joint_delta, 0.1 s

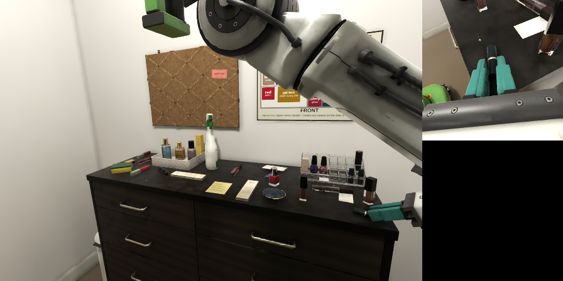R joints 97 54 -101 60 -59 83 -115, 678 -255 19, 29 81 -50, 94 -34 -1, 16. Torso joints 563. Base. Camera 16 -87 361, 88 43 -22, 43 -90 -5

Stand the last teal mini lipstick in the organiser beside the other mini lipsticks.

R509509502524501500519495 B500500500
